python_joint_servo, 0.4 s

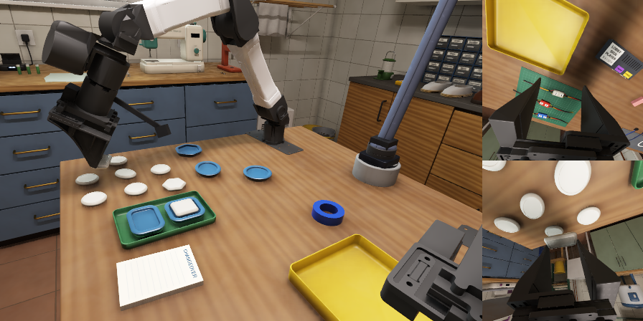R joints 4 35 72 47 105 25, 552 -292 69, 43 -22 -87, 42 91 -3, 51. L joints -1 26 72 83 87 4, 398 294 121, -3 -5 -100, -9 100 -5, 75. Camera 646 284 326, -56 -70 -44, -80 60 6
right.servo_j([0.067, 0.609, 1.265, 0.825, 1.825, 0.433])
right.gripper.move(0.051)
left.servo_j([-0.016, 0.461, 1.260, 1.448, 1.523, 0.070])
left.gripper.move(0.075)

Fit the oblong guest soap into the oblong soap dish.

right.servo_j([0.280, 0.560, 1.374, 0.737, 1.896, 0.447])
right.gripper.move(0.041)
